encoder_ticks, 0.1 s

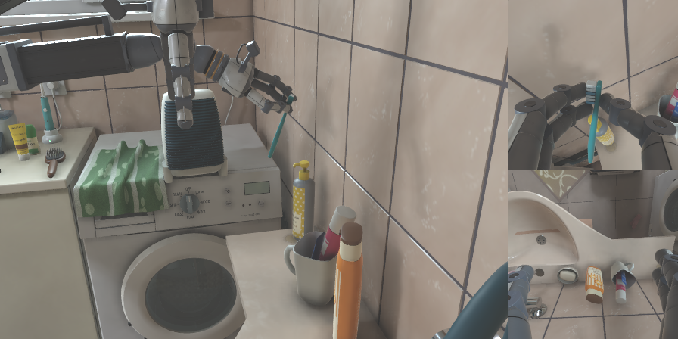R joints 5 114 219 0 -114 -95, 633 -221 437, 0 0 -100, 0 100 0, 126, tips 0 -75 146, 12 74 147, -12 74 147. L joints -5 95 173 5 -35 62, 849 90 346, 86 -13 -50, -32 -89 -32, 7, tips 0 14 145, 12 -12 146, -12 -7 146. Torso joints 700. Camera 627 -793 567, 16 91 -38, 98 -18 -3
2105,3344,219,2048,751,968,126,0,-75,146,12,74,147,-12,74,147,1993,3124,173,2109,1651,2758,7,0,14,145,12,-12,146,-12,-7,146,700

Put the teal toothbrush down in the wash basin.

2105,3344,219,2048,752,968,126,0,-75,146,12,74,147,-12,74,147,1976,3115,174,2076,1589,2700,0,0,-9,132,12,7,137,-12,10,137,700
